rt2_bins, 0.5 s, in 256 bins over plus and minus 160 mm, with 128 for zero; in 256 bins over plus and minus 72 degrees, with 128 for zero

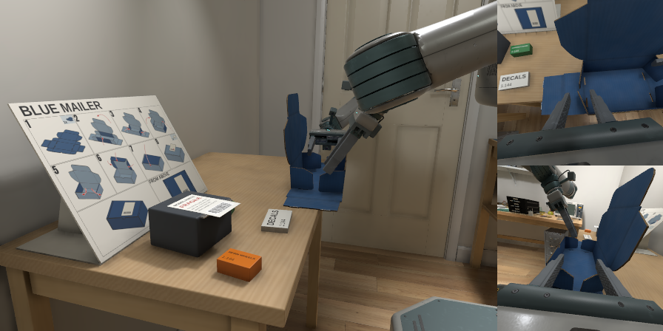R 540 -82 834, 0 98 -20, 100 0 0, 80. L 503 140 842, 53 -1 -85, 6 -100 5, 48. Base. Camera 441 1036 1055, 30 -92 -24, -95 -31 0

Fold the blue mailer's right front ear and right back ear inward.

0 128 128 128 128 128 128 96 156 127 88 128 127 127 159 128 128 128
